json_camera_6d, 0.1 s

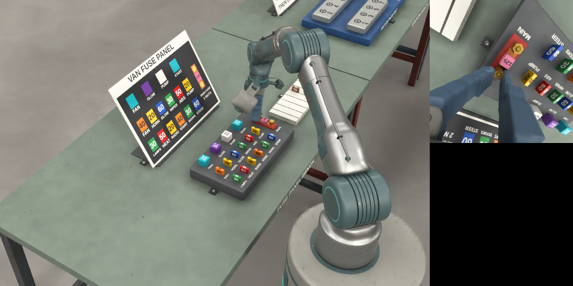R 141 -90 2009, -3 81 59, -22 57 -79, 14. Base. Camera 1346, 0 -74 -67
{"arm": {"position": [0.141, -0.090, 2.009], "rotation": [0.975, 0.154, -0.162, -0.222, 0.571, -0.790], "gripper": 0.014}, "base": [0.000, 0.000, 0.000]}

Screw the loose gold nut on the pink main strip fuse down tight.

{"arm": {"position": [0.140, -0.092, 2.012], "rotation": [0.792, 0.411, -0.451, -0.606, 0.450, -0.656], "gripper": 0.013}, "base": [0.000, 0.000, 0.000]}
